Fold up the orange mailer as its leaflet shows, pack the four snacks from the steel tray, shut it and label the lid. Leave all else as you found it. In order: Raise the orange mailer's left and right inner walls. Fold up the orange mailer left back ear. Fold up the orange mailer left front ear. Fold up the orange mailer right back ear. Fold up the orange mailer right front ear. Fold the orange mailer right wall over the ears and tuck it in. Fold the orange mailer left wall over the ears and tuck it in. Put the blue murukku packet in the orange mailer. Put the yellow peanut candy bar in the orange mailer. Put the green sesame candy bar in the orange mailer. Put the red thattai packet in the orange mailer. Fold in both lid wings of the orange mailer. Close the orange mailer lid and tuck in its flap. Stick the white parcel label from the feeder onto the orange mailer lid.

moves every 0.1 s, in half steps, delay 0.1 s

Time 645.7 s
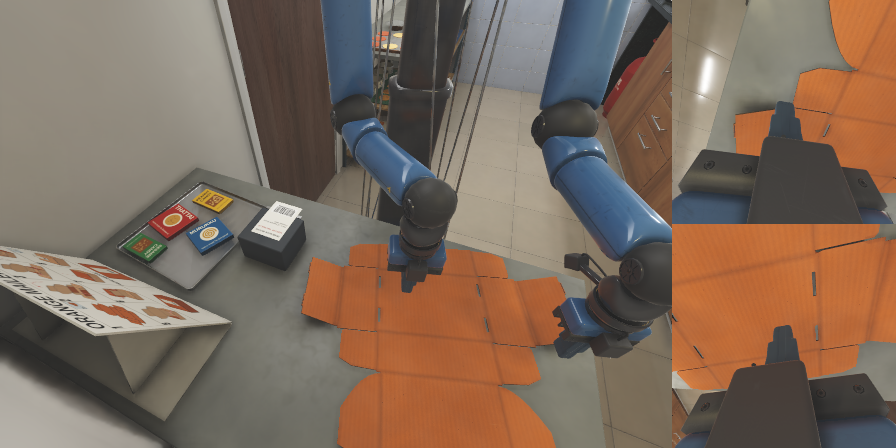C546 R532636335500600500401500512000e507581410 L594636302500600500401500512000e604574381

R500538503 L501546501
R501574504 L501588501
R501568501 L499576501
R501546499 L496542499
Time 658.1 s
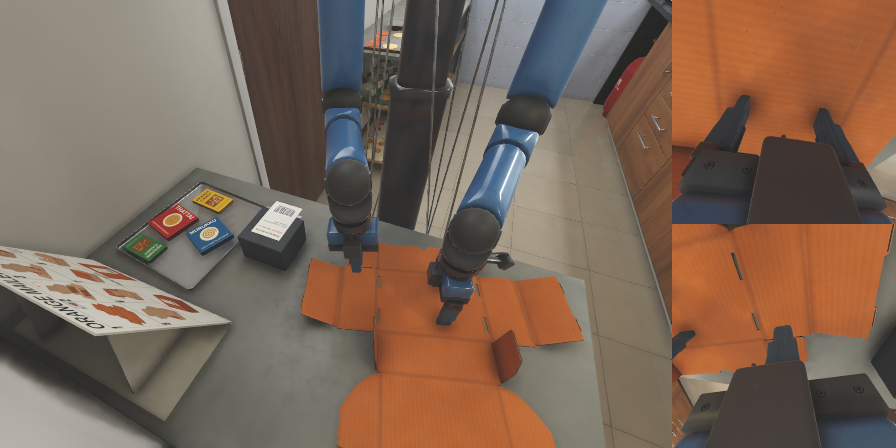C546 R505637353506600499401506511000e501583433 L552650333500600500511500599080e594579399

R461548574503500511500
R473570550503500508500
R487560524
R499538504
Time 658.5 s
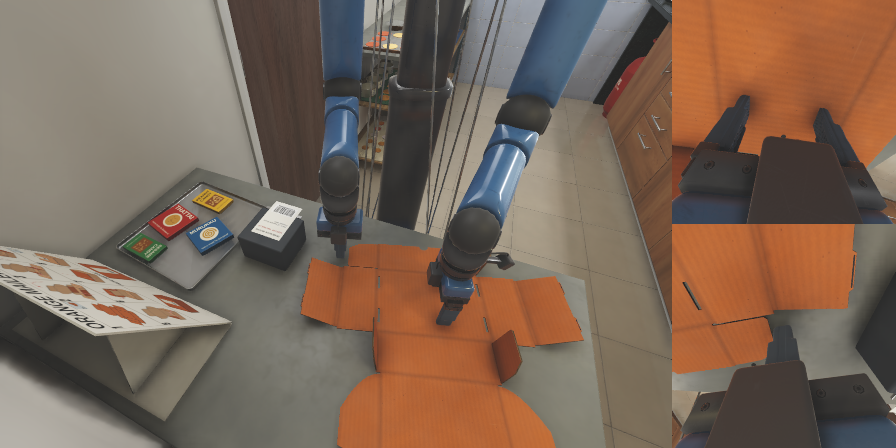C546 R498649365500600501401500511000e501582444 L552650333500600500511500599080e594579399

R507520496
R514508494
R517504494
R520502494
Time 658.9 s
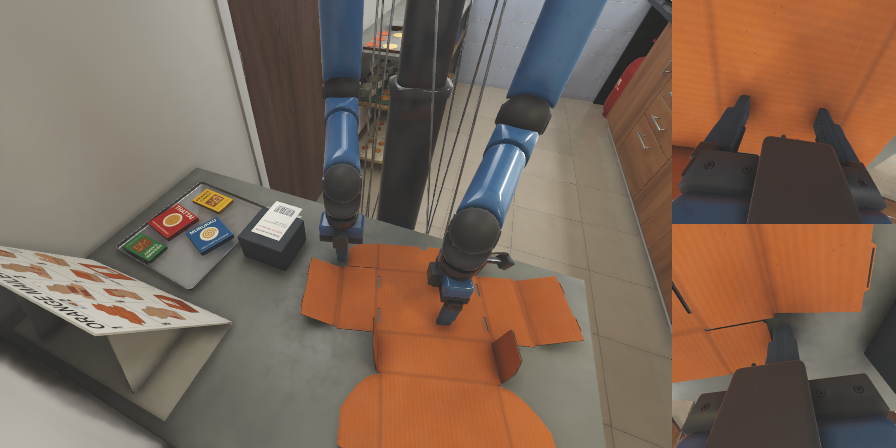C546 R500651365500600500401500511000e501582444 L552650333500600500511500599080e594579399

R514498494
R507490496500500497500
R508480494499500487500
R510476496497500475500
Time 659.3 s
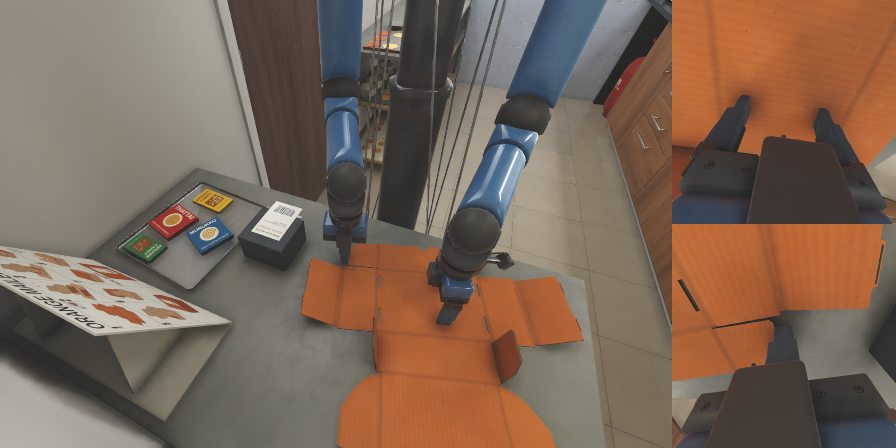C546 R502649365502600500401502511000e501582444 L552650333500600500511500599080e594579399

R513476496496500467500
R517476494496500465500
R521476493496500465500
R525476491497500469500
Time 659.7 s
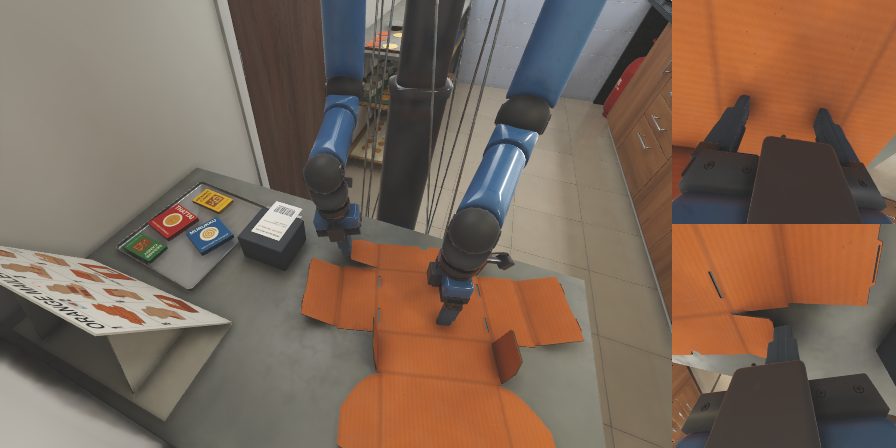C546 R504643365526597497404526511000e504582444 L552650333500600500511500599081e594579399

R537476491497500480500
R547478490499500493500
R552478490500500503500
R554482491501500507500
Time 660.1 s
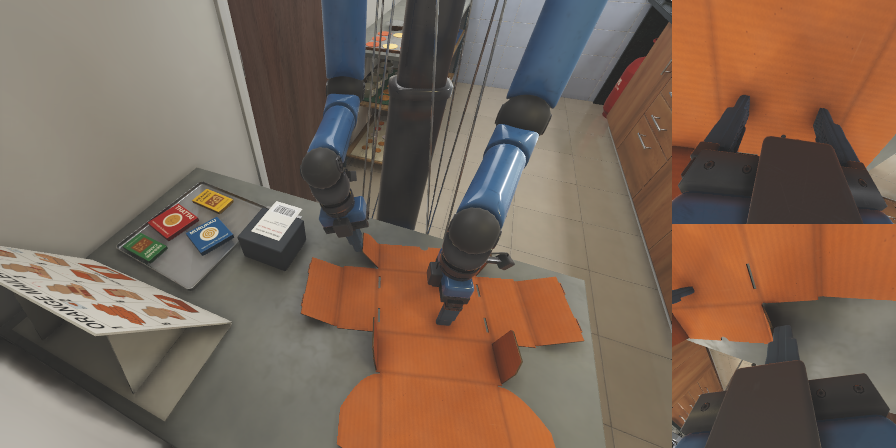C546 R513638363532595496406532511000e502582444 L552650333500600500512500599080e594579399

R557492491501500507500
R558504490501500507500
R555518490
R551530491501500504500
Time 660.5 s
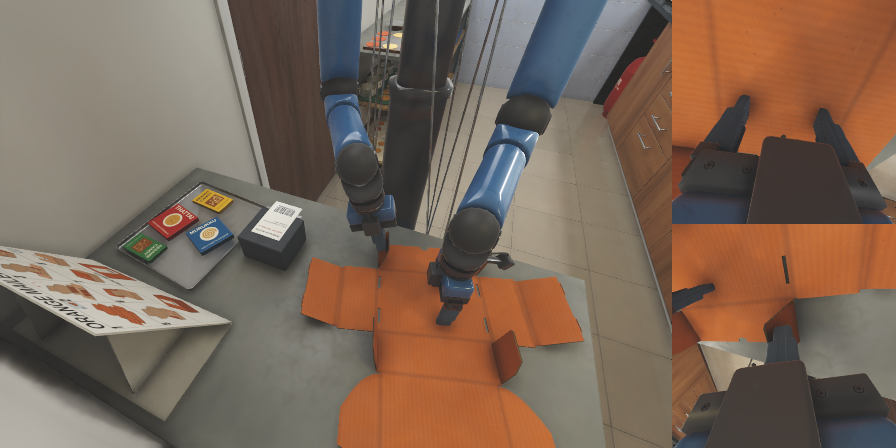C546 R526638362527596497404527511000e499582442 L552650333500600500512500599080e594579399

R541542493501500504500
R533546493500498503500
R518532496
R508506497501500501500
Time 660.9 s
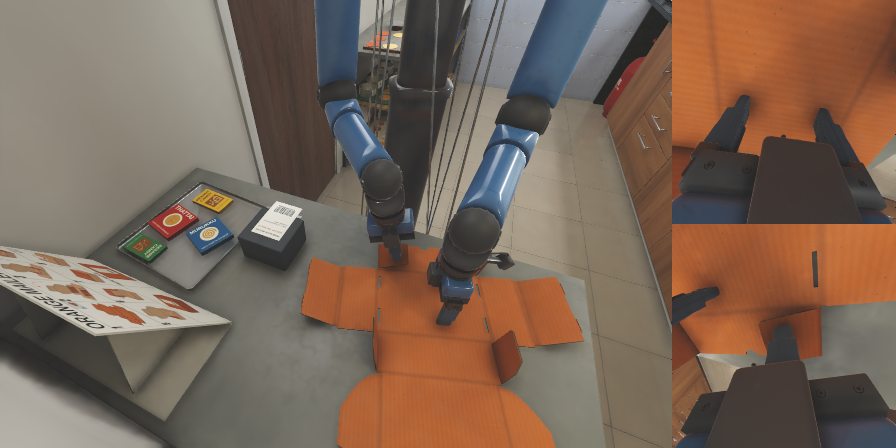C546 R533646361524597497403524510000e498583439 L552650333500600500512500599080e594579399

R501454499501500504500
R499410501500492508500
R490418513499464513500
R484446524496434513500
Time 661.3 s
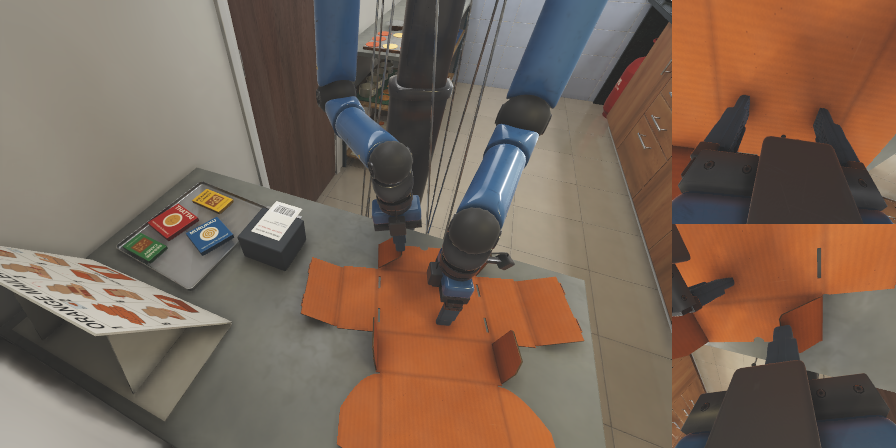C546 R532632363518598499402518499000e497583438 L552650333500600500512500599080e594579399

R480474531494420511500
R479492533496418510500
R479500530494420508500
R479502530494420508500
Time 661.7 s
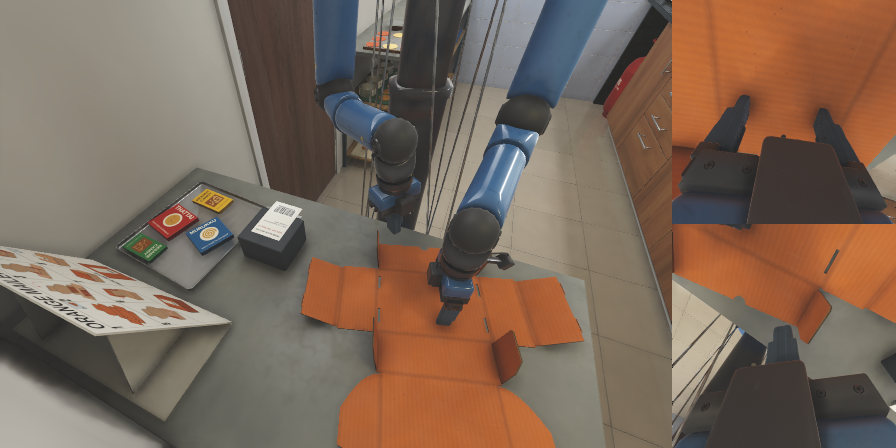C546 R528629370510600502419509442000e496582442 L552650333500600500512500599080e594579399

R480502531494418508500
R480502531494418508500
R480502531494418508500
R480502528496424507500
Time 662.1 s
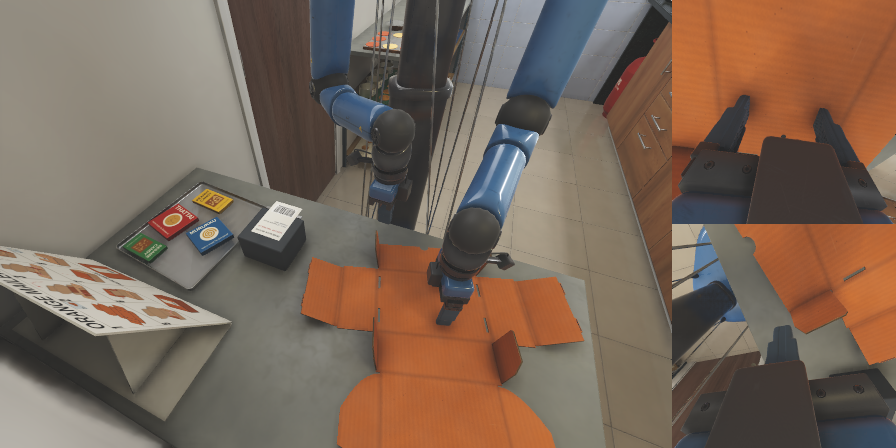C546 R524629377502600501469501405000e492580449 L552650333500600500512500599080e594579399

R487502516499454504500
R494502503499484501500
R500502497500498500500
hold
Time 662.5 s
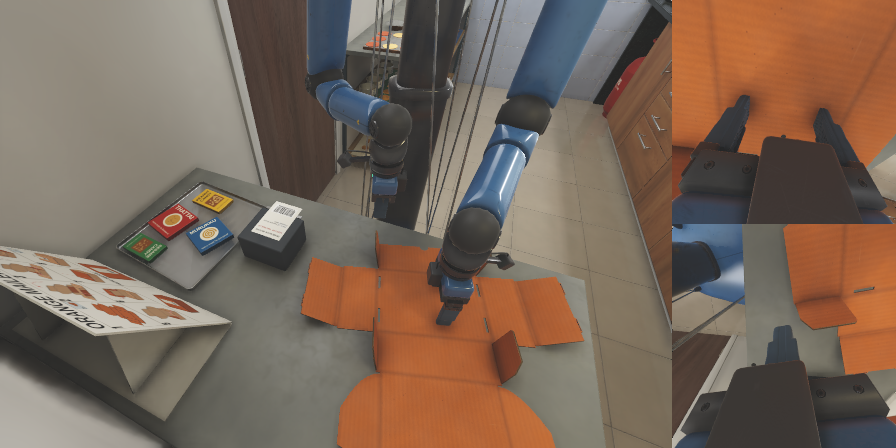C546 R522629380500600500489500401000e490579452 L552650333500600500512500599080e594579399

R500504497
R500526497 L503520503
R501550496 L504522504
R501560496
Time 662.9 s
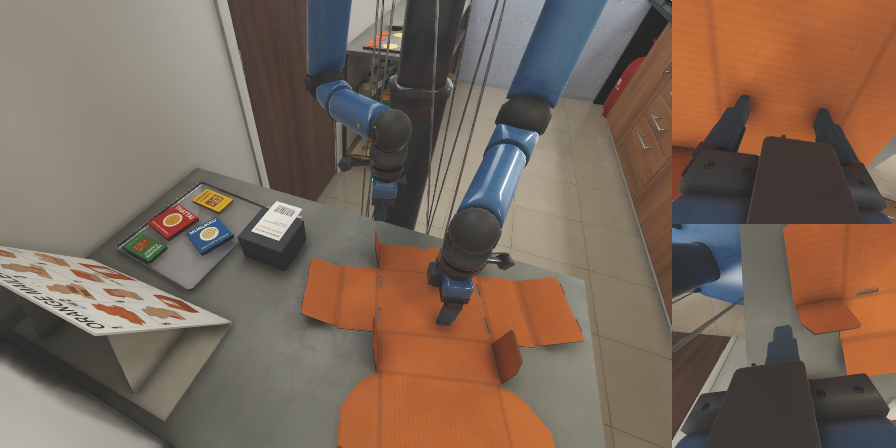C546 R523635380499600500489500401000e490579452 L552650333500600500511500599080e594579399

R503556494
R501534490
R500512486
R499502482
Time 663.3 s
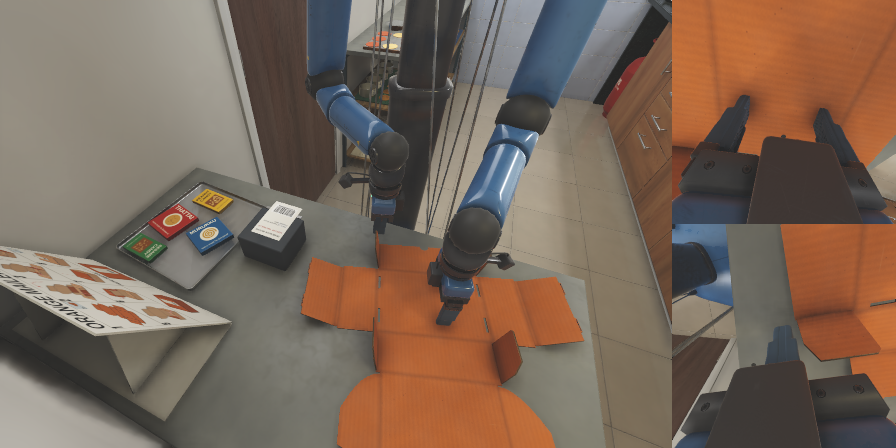C546 R523643378500600500489500401000e491580451 L552650333500600500511500599080e594579399

R497498480
R497492483
R499486484
R499480482
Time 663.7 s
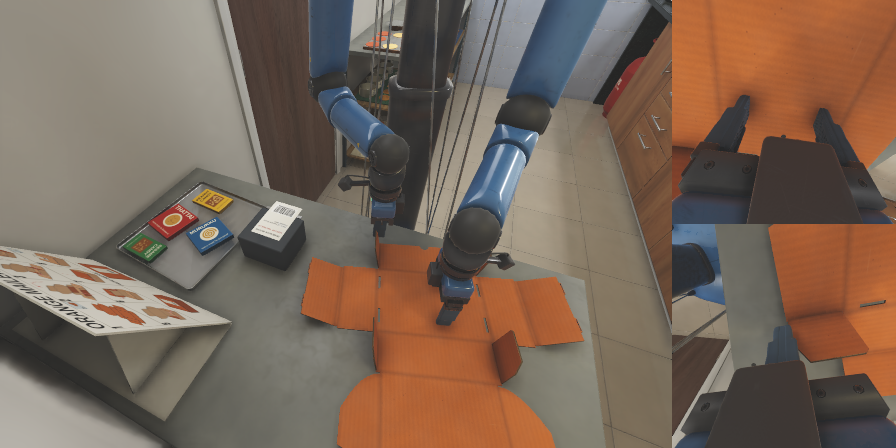C546 R522641376500600500489500401000e492581449 L552650333500600500511500599080e594579399

R499474476
R497472469
R497470463
R496472456
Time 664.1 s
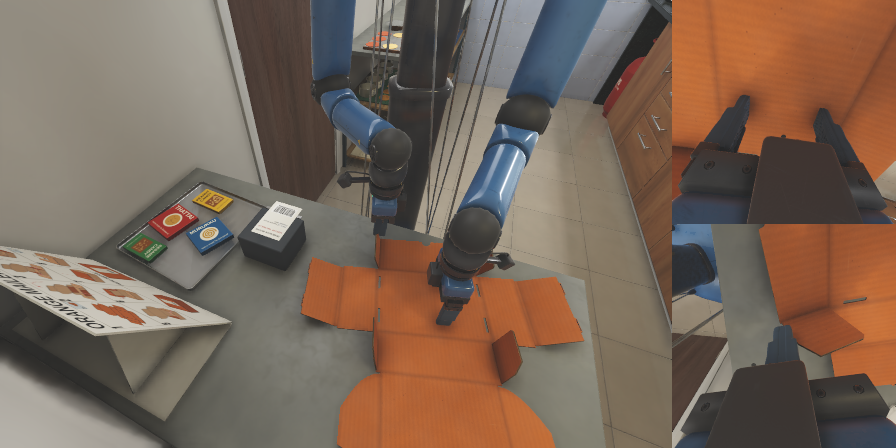C546 R522635371500600501489501401000e495581445 L552650333500600500511500599080e594579399

R494474449
R494482446
R494488443
R494496441
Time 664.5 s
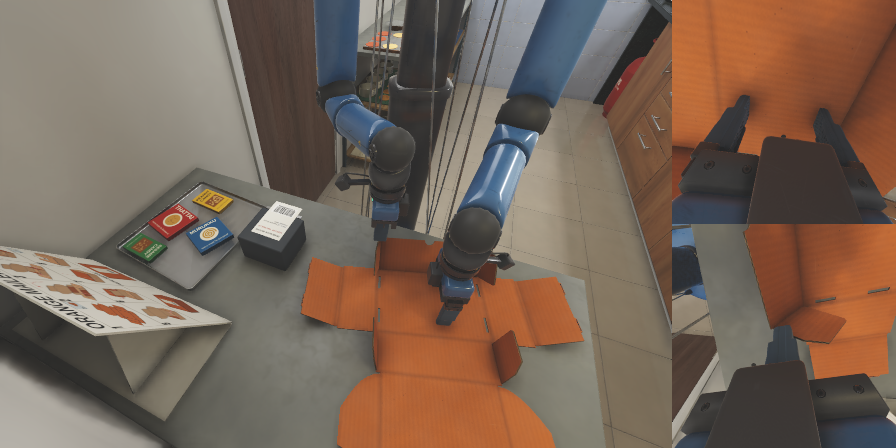C546 R521631361500600501489501401000e498583436 L552650333499600500511500599080e594579399

R493498439
R493476439497500500500
R491452435493500501500
R490464417490500501500
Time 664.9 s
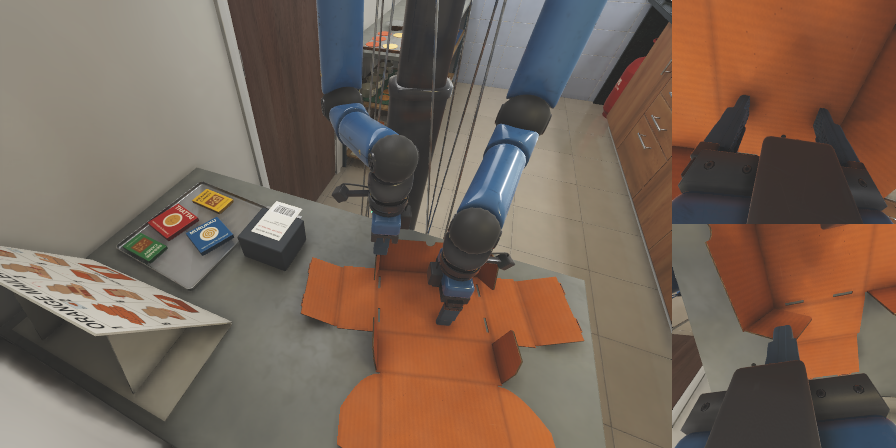C546 R519625348499600498489498401000e501583425 L552650333500600500511500599080e594579399

R489490398490500501500
R487502385489500503500
R486502384487500501500
R487504385487500501500
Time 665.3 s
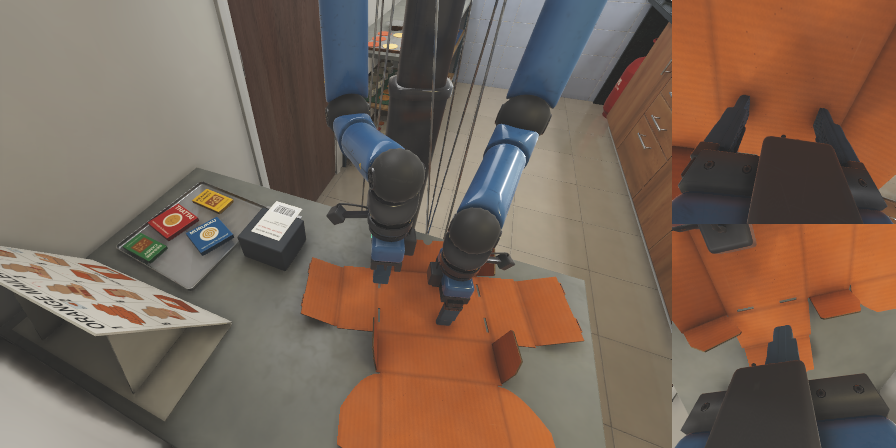C546 R517624325498599490489490401000e504581408 L552650333499600500511500599080e594579399

R487504385487500501500
R487510388490500501500
R489518395
R490536425507500499500
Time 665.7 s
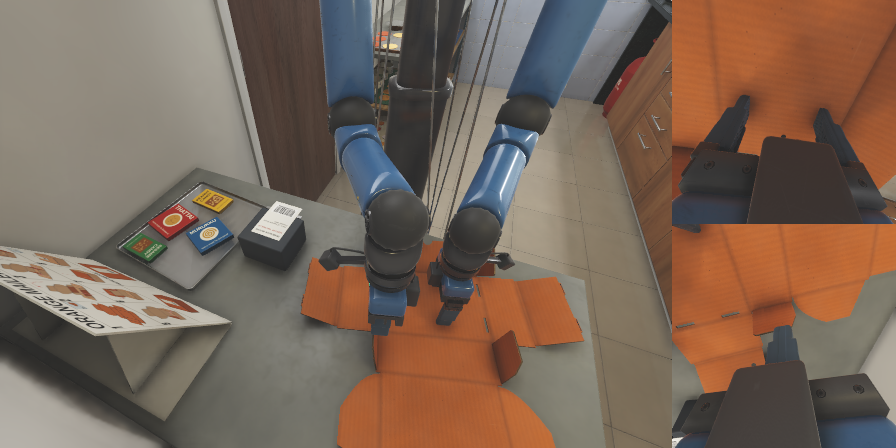C546 R514626301498599484489483402000e506574389 L552650333500600500511500599080e594579399

R494552458520500497500
R499560473525500497500
R500544483520500497500
R499518493
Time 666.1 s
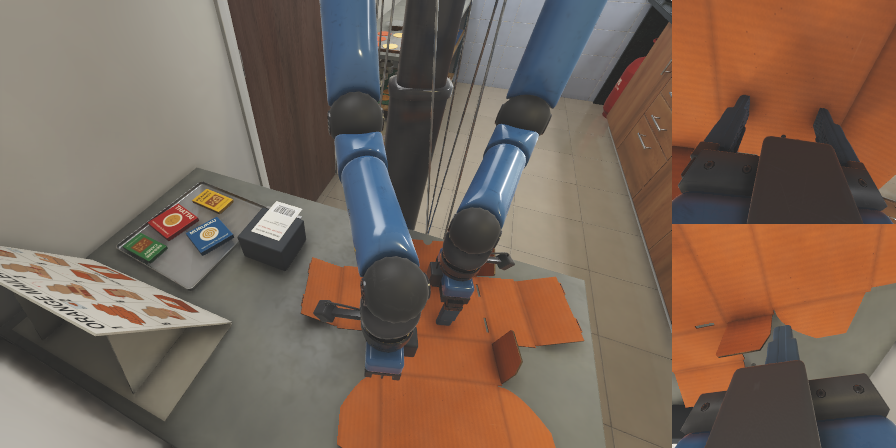C546 R513636294500600499489499401000e506564373 L552650333500600500511500599080e594579399

hold
R500502500
hold
hold
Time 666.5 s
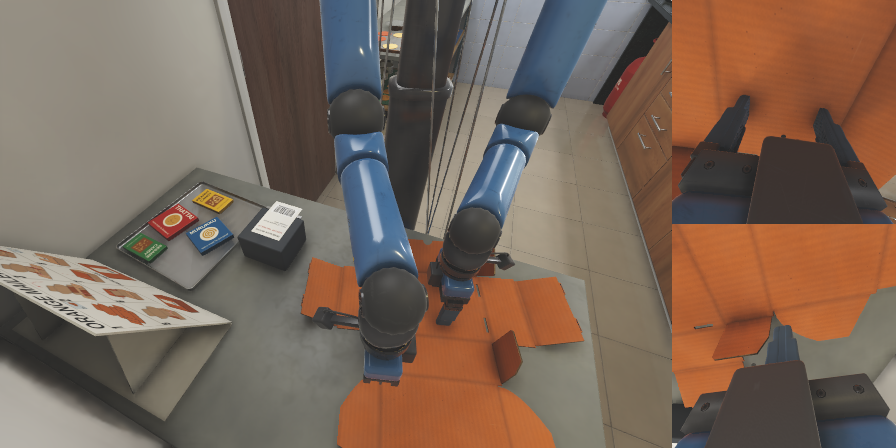C546 R513637294500600499489499401000e506564373 L552650333500600500511500599080e594579399

R501504496
R501504493
hold
hold
hold
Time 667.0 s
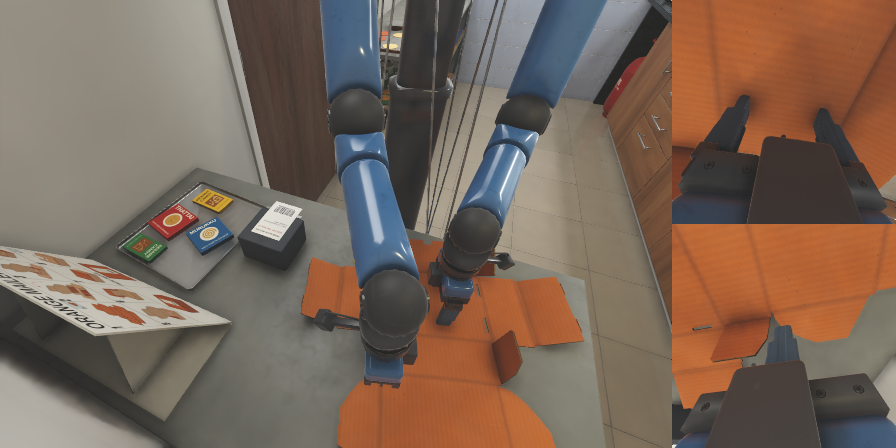C546 R513637294500600499489499401000e506563372 L552650333499600500511500599080e594579399

R500526500501502501500
R501544501
R501532504
R500510508
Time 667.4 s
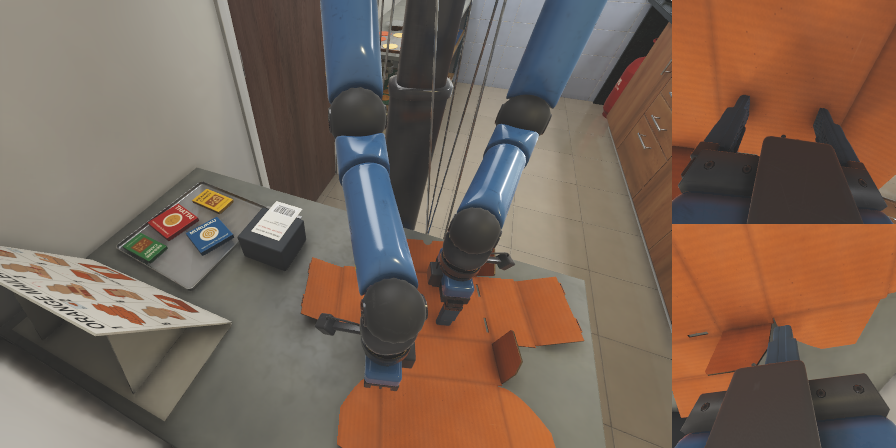C546 R513643295499600500488500401000e506563371 L552650333499600500511500599080e594579399

R501504513
R501500513
R503494511
R501488510
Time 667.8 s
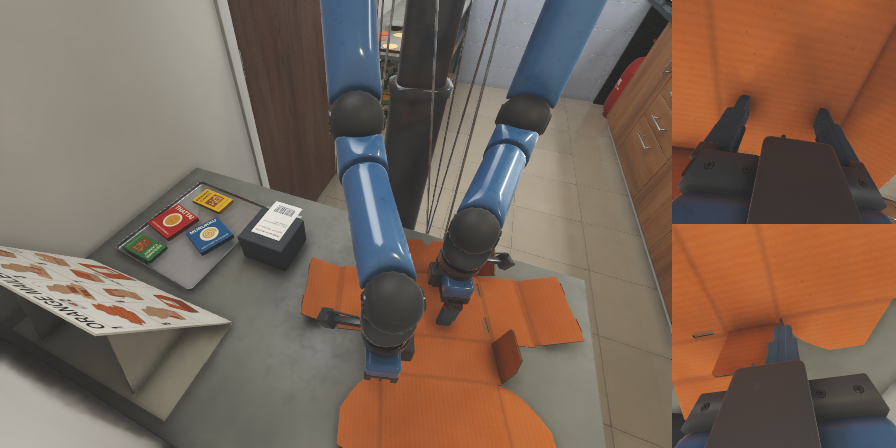C546 R514642298499600499488499401000e506566375 L552650333500600500511500599080e594579399

R503484514499500499500
R503480517494500500500
R503478523487500501500
R503476528483500503500
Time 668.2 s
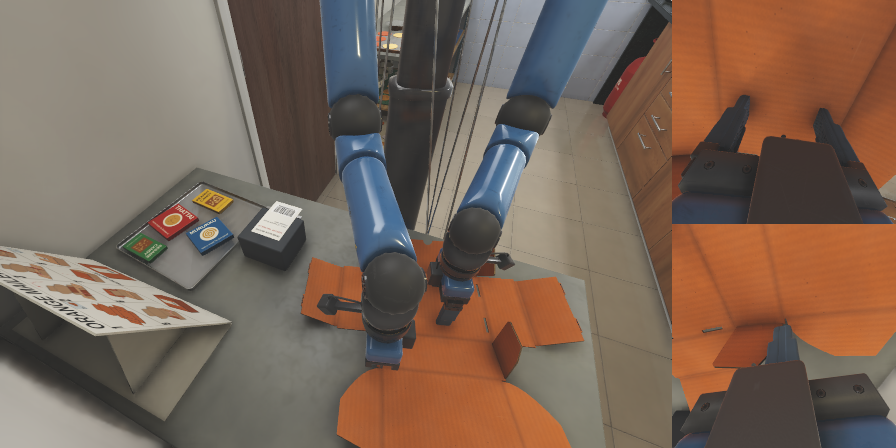C546 R514637301499600492488492401000e506571384 L552650333500600500511500599080e594579399

R504476535480500503500
R506478540480500503500
R507484544480500503500
R506488545477500503500
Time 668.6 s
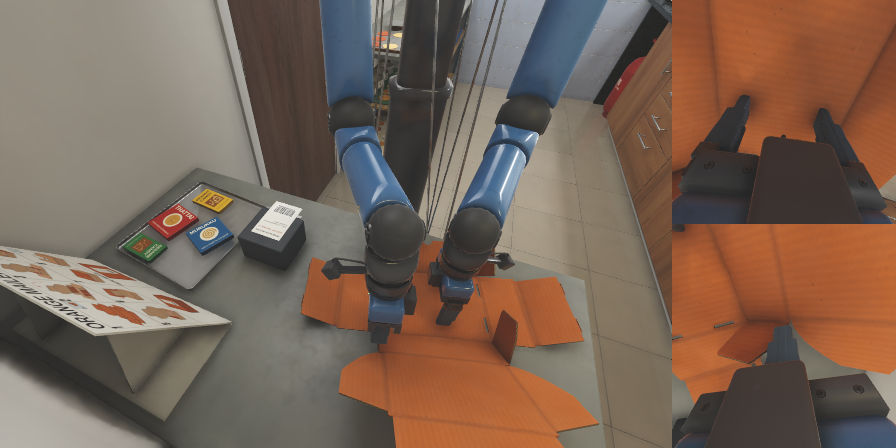C546 R515631308496597475488475404000e505579401 L552650333500600500511500599080e594579399

R506496548477500503500
R506502548479500501500
R506508545487500501500
R507512541496500501500
